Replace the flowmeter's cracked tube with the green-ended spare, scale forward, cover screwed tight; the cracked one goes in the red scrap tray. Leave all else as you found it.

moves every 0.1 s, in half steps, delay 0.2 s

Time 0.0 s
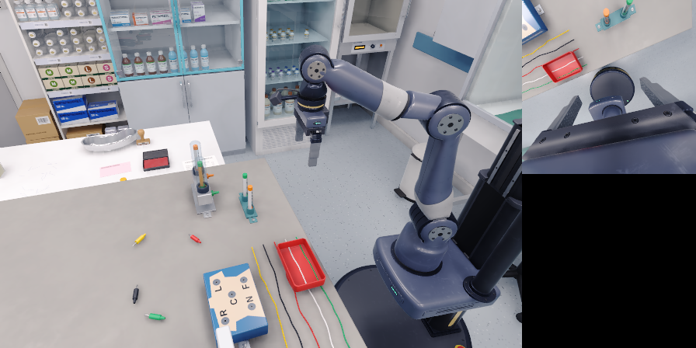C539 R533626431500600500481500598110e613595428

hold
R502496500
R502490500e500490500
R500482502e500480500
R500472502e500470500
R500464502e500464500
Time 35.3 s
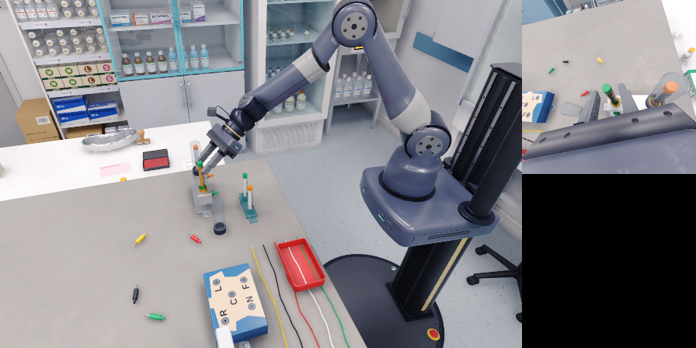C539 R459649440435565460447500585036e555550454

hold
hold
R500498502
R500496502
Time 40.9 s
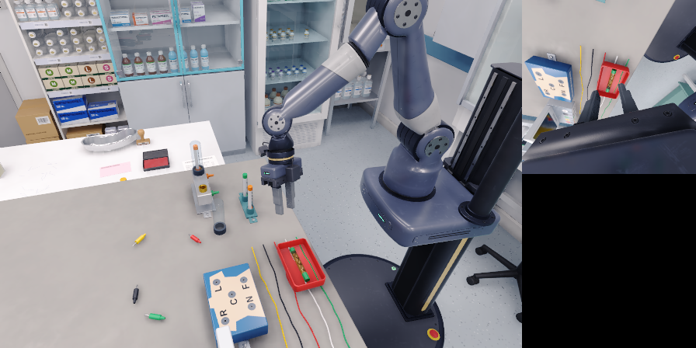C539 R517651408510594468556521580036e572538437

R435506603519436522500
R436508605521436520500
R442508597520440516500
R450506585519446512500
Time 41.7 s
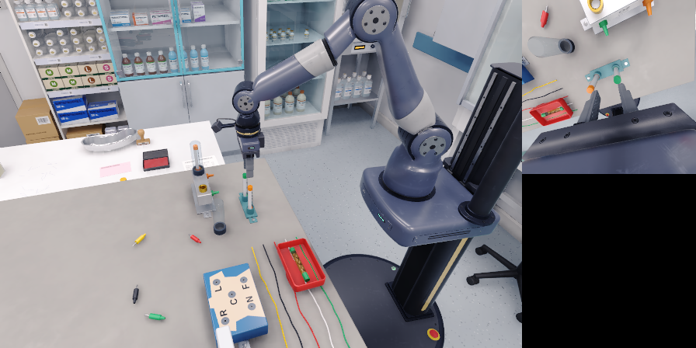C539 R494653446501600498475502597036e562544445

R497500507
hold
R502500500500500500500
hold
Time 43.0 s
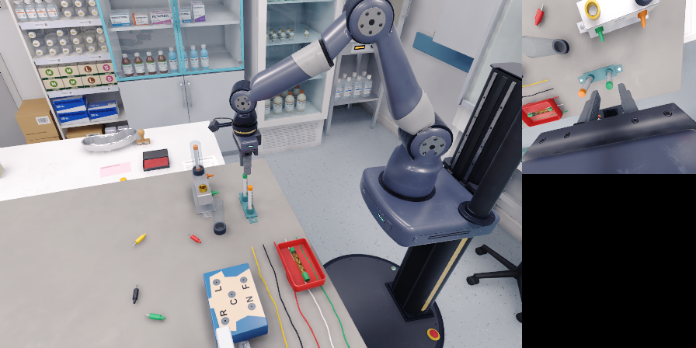C539 R492654447500600500471500596036e560545445

R498556502
R500548500
R502532500
R502516502
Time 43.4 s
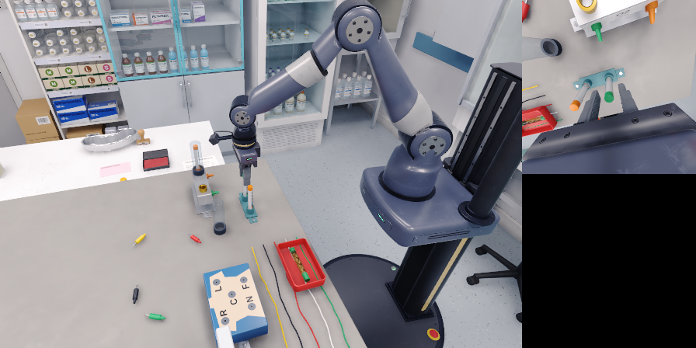C539 R492666447500600500471500596036e554550445

R502504502
hold
R502498500500500500473
hold
hold
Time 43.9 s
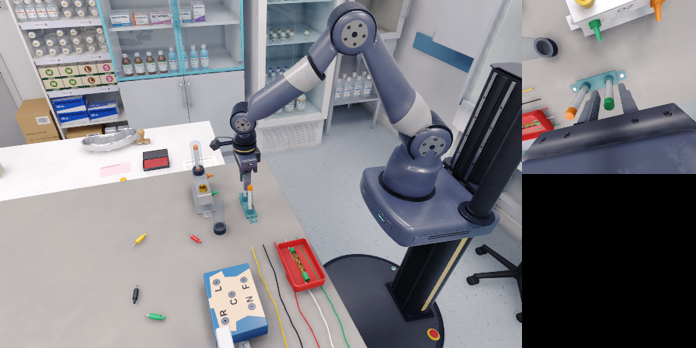C539 R492668447500600500471500596036e553551445

hold
hold
hold
R502496502
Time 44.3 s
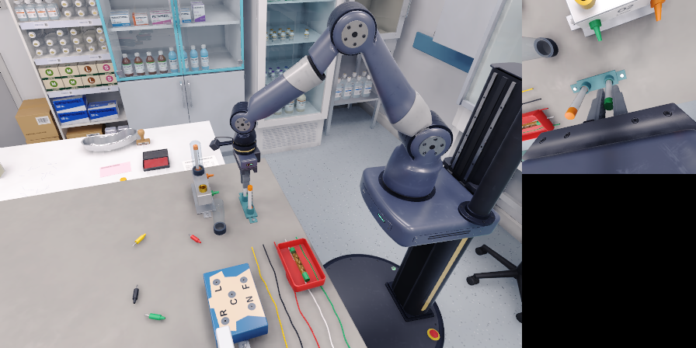C539 R492668447500600500471500596014e553551445

R502480502
R502460502
R500438500
R500426500
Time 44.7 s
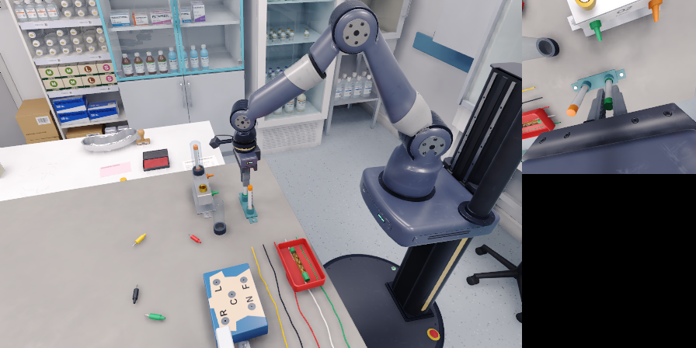C539 R492664448500600500471500596014e556549445

R491420498
R481426496
R455444490
R431470485
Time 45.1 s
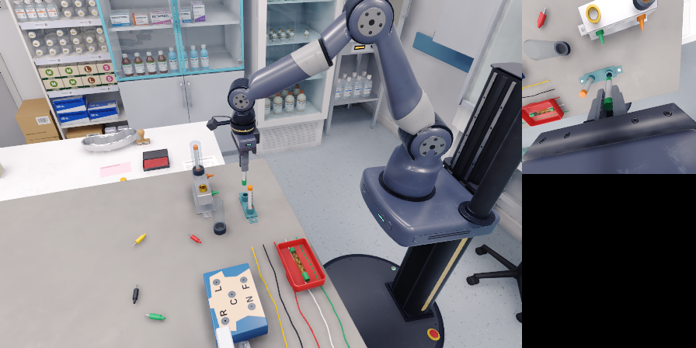C539 R490647447500600500471500596014e562544445

R407488480
R401496479
R414500481
R431502485
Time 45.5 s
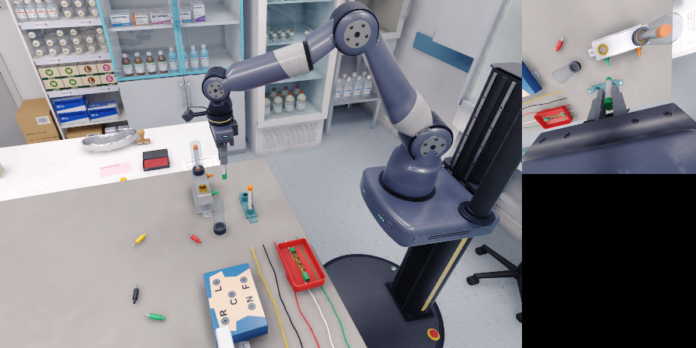C539 R471643443501600500471500596014e550554443

R459510493
R481516498
R494514499
hold
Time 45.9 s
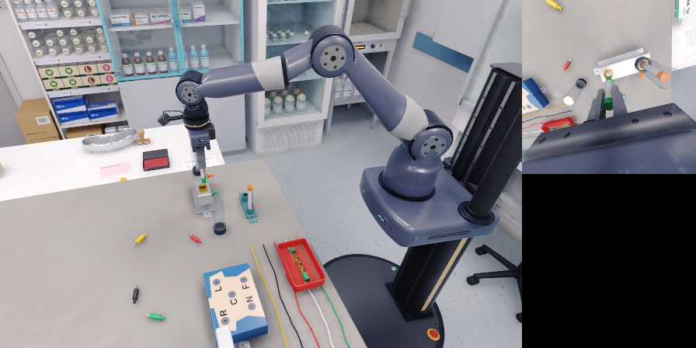C539 R461646441501600500471500596014e542563442

R502502500
hold
hold
hold
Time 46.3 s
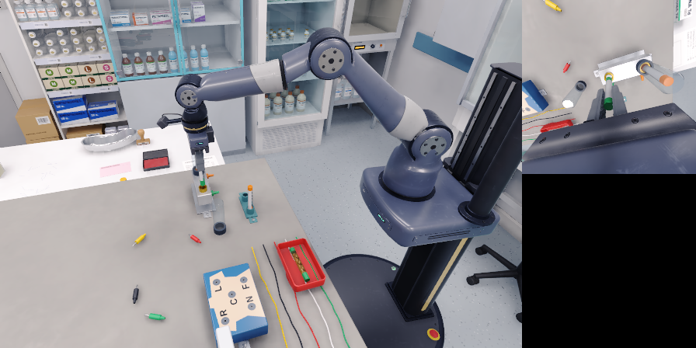C539 R460647440500600500471500596014e542564442

R500500502
R500504502
R502510502
R502510502
R502510502
R502510502
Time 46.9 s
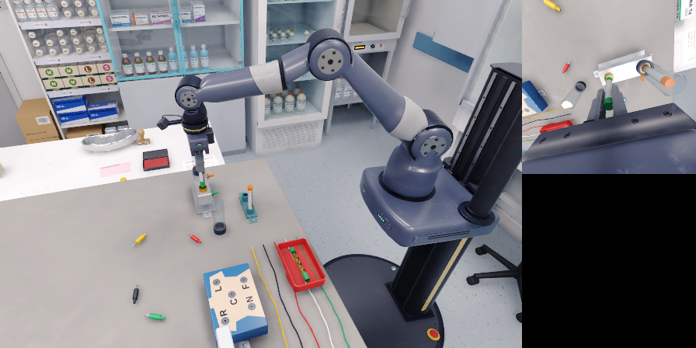C539 R460649440500600500471500596014e541565442

R502510500
R502510500
R502510500
R500508502
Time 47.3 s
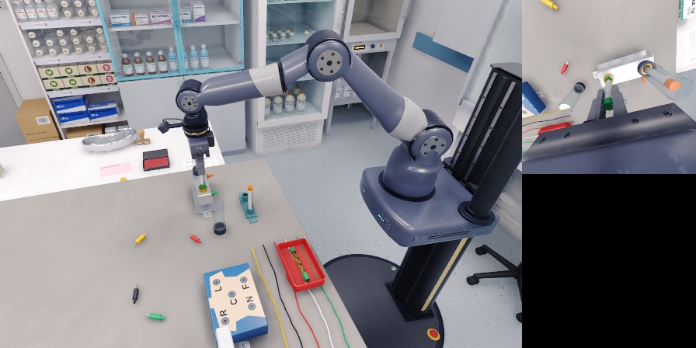C539 R460651440500600500471500596014e541565442

R500506502
hold
hold
R502498502
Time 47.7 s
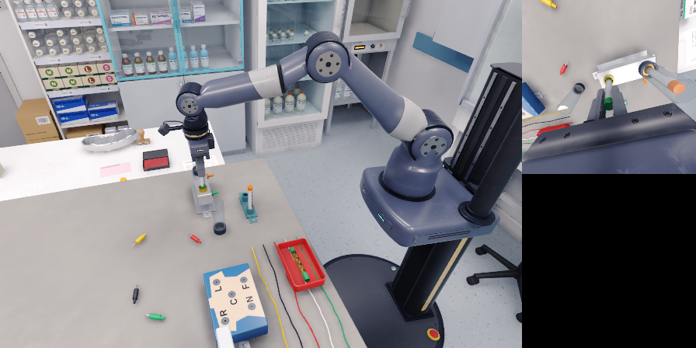C539 R460652440500600500471500596014e540566442

hold
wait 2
R500498500500500500516
hold
hold
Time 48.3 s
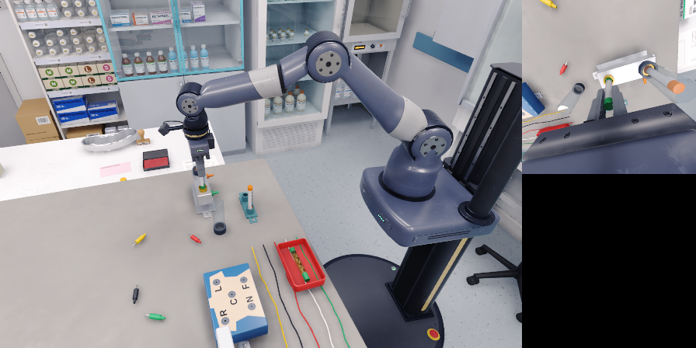C539 R460652440500600500471500596014e540566442

hold
R502494502
R502480502
R502466502
